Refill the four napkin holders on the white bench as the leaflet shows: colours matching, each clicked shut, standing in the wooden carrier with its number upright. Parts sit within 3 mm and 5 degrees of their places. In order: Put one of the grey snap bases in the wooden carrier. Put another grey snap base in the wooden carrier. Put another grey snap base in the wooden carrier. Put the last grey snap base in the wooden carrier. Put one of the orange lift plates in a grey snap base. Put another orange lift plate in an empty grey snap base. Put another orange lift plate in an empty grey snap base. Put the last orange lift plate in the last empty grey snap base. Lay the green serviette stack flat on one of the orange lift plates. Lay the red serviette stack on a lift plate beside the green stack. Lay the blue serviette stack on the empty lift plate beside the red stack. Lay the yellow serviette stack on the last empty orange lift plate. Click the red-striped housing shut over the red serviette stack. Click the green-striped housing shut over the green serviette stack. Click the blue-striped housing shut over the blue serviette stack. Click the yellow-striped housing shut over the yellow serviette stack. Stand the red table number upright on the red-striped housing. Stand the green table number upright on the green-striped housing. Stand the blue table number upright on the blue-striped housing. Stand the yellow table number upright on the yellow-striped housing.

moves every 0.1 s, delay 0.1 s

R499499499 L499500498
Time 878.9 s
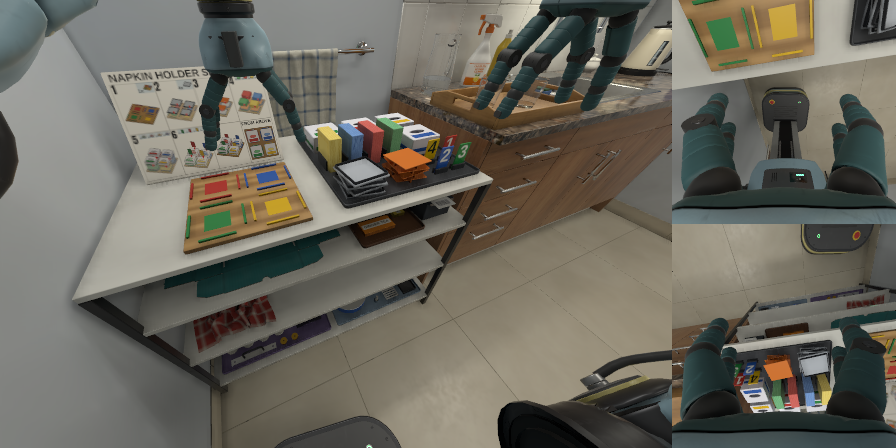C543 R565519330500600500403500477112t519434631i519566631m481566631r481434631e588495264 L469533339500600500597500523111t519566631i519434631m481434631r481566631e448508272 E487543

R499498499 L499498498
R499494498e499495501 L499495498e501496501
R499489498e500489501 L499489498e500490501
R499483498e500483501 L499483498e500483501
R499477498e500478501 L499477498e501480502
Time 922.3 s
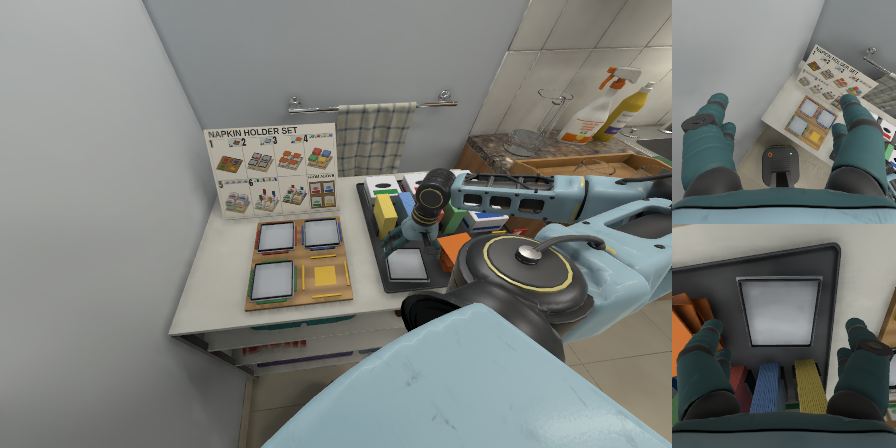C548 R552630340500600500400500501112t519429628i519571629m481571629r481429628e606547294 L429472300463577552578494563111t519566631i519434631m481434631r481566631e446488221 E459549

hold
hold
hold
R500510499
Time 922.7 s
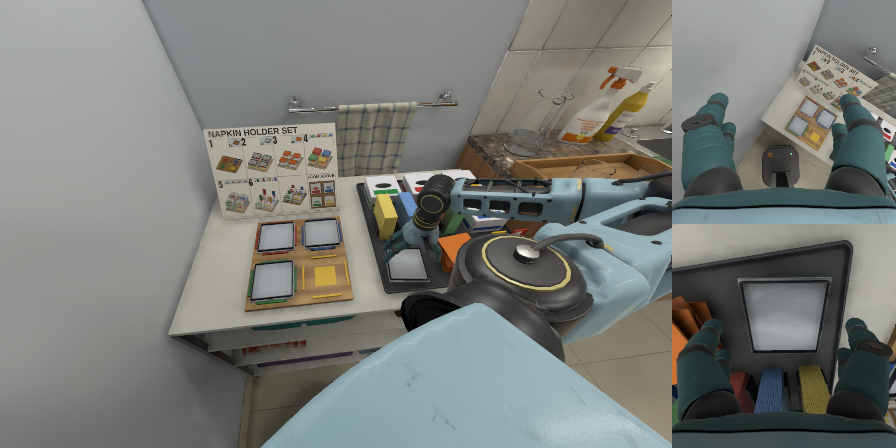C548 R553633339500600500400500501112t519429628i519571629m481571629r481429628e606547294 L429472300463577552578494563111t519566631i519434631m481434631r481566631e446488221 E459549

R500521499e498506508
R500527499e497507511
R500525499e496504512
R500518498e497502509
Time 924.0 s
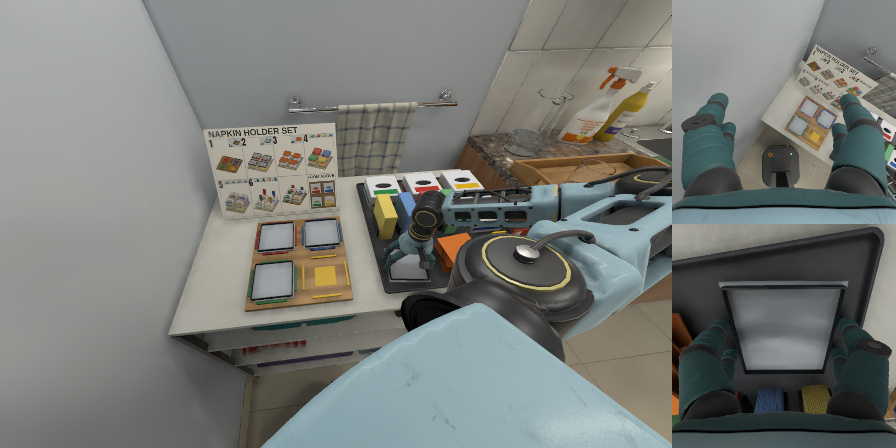C548 R553644339500600500400500501110t519437631i519563631m481563631r481437630e604549299 L429472300463577552578494563111t519566631i519434631m481434631r481566631e446488221 E459549

Rt500506502i500492503m500492503r500508503
Rt500508502i500490503m500490503r500511503
hold
R500499499i500489503m500489503
R499491498t500508502i500487503m500487503r500512503
R495481498t500509502i500486503m500486503r500513503
R479471495500499500500t500510502i500484503m500484503r500515503
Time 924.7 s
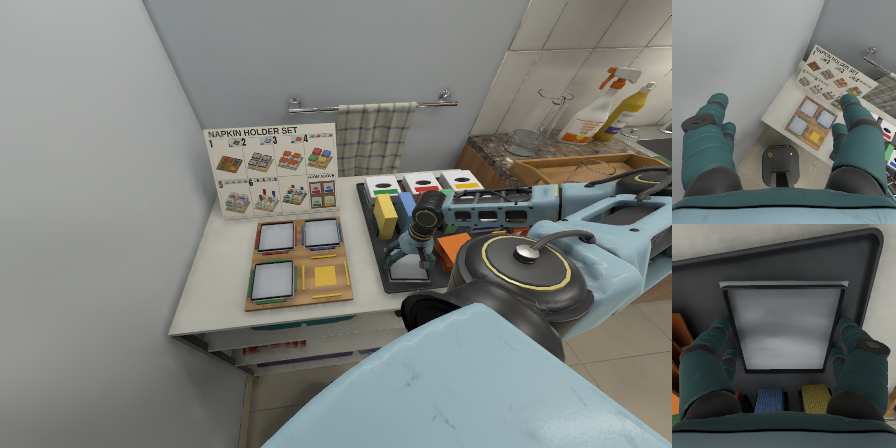C548 R553642339500600500400500502107t519439631i519562631m481562631r481439631e605548297 L429472300463577552578494563111t519566631i519434631m481434631r481566631e446488221 E459549

R462467493501497500500t500511502i500483503m500483503r500516503
R447471490500496500500t500512503i500481504m500481504r500518504
R439477489500496500500t500513503i500480504m500480504r500520504
R434483488500497500500
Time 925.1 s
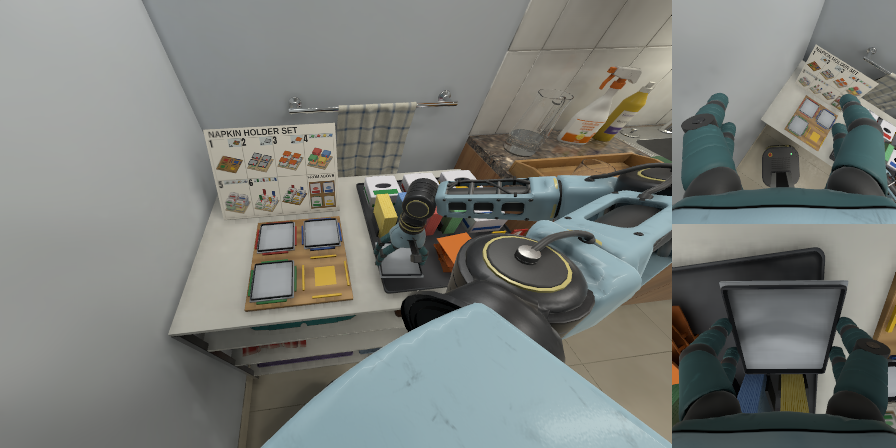C548 R542633338500600501400500499106t519439631i519561631m481561631r481439631e603549302 L429472300463577552578494563111t519566631i519434631m481434631r481566631e446488221 E459549

R433487488500497501500
R432492487500496501500
R432496487500496501500
R432502486500496501500
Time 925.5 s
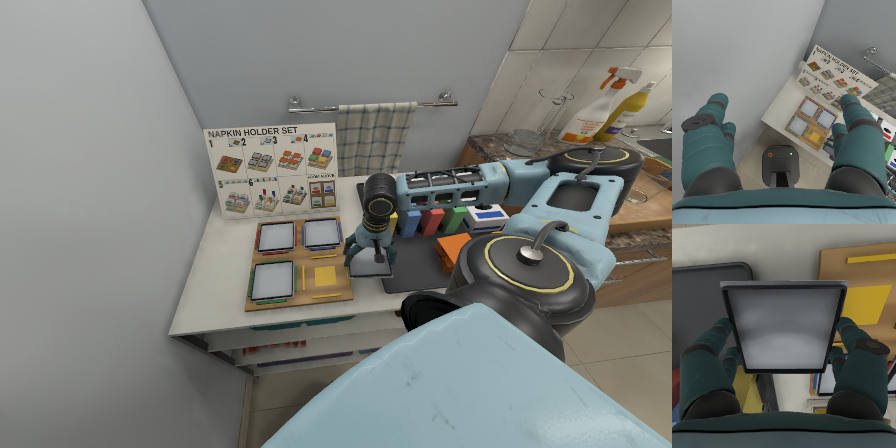C548 R519628334501600501400501495106t519439631i519562631m481561631r481439632e591553319 L429472300463577552578494563111t519566631i519434631m481434631r481566631e446488221 E459549

R435507487500496501500e438509541
R448515489
R464521493500498501500
R481520496500498501500
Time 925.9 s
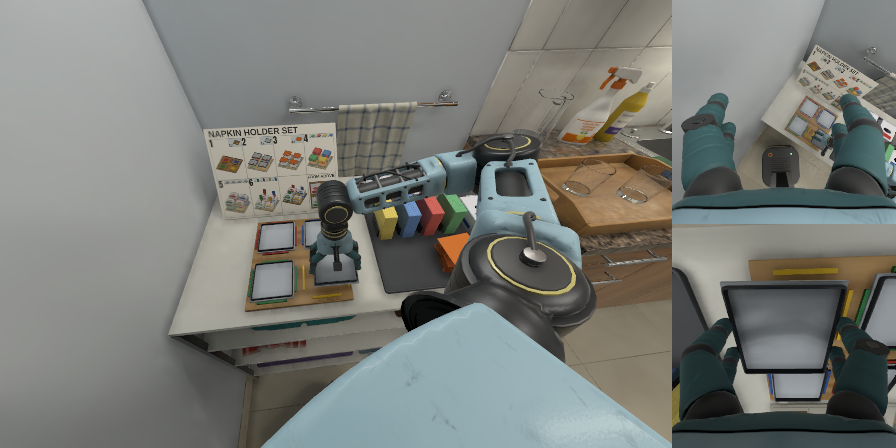C549 R496631330501600500400501491106t519439631i519562631m481562631r481439632e568557336 L429472300463577552578494563111t519566631i519434631m481434631r481566631e447488221 E459549

R493514498
R499508499
R500504499
hold
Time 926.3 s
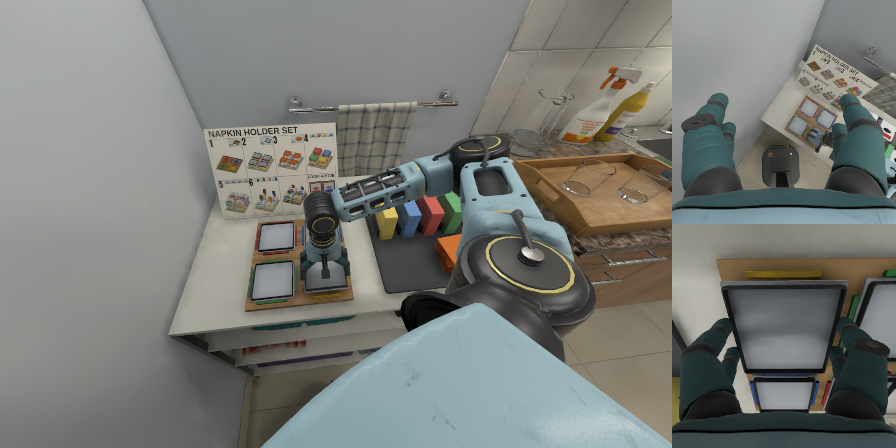C548 R492636330500600500401500489106t519439631i519562631m481562631r481439632e565559337 L429472300463577552578494563111t519566631i519434631m481434631r481566631e446488221 E459549

hold
hold
hold
hold
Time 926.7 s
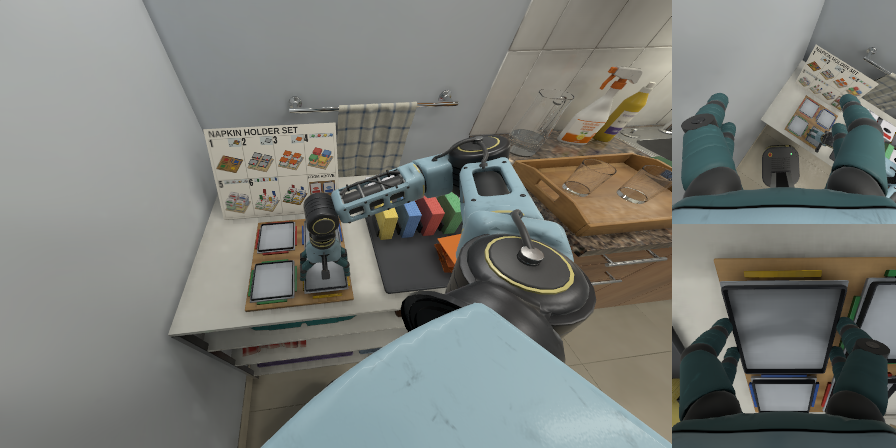C548 R492637330500600500401500489106t519439631i519562631m481562631r481439632e565559337 L429472300463577552578494563111t519566631i519434631m481434631r481566631e446488221 E459549

R501501498
R501503498r500518503
R501505498
R501506499
R500506499
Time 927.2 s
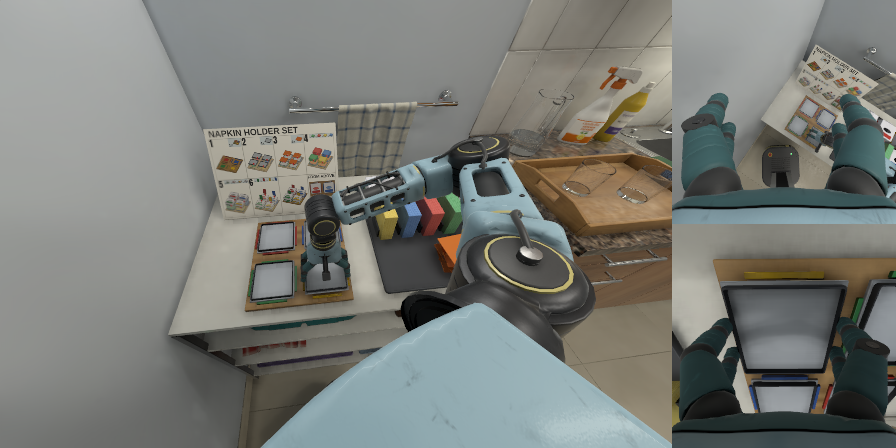C548 R493639329500600500401500489106t519439631i519562631m481562631r481439632e565559337 L429472300463577552578494563111t519566631i519434631m481434631r481566631e446488221 E459549

R500506499
R500506499
R500506499
R500504499
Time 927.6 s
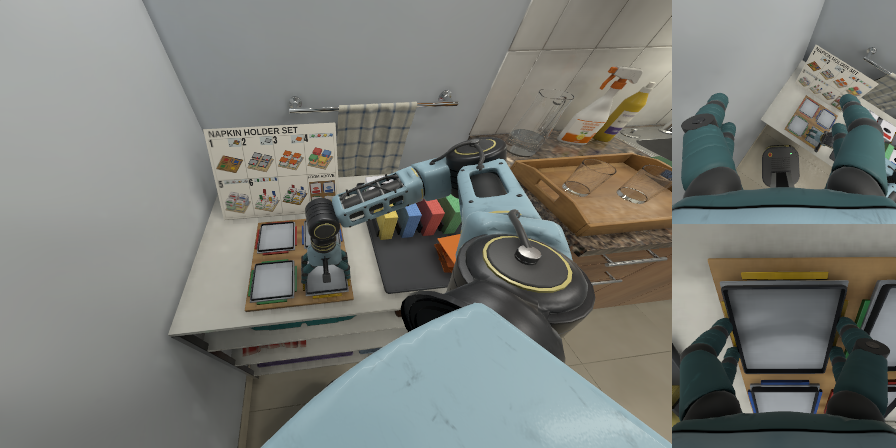C548 R493641329500600500401500489106t519439631i519562631m481562631r481439632e564560337 L429472300463577552578494563111t519566631i519434631m481434631r481566631e446488221 E459549

R500502498
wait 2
Rt500511502i500483503m500483503r500515503
R500499499t500504501i500493502m500493502r500506502
Rt500499500i500501500m500501500r500499500
